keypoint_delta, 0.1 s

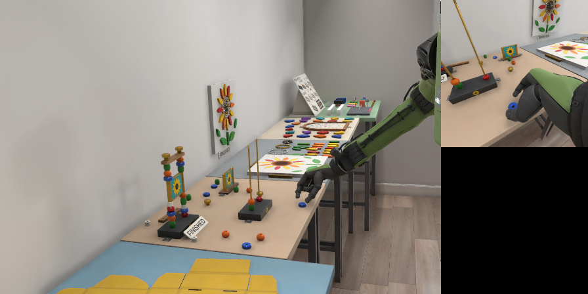R 241 521 1466, -55 79 -28, -46 0 89, 20, tips 15 22 124, 16 72 125, 6 43 74, -10 40 66. Base. Camera 554, -1 22 97, 100 6 0

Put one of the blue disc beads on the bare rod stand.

R500507496496500502496500512t500499500i500501500m500500500r500500500 B500500500
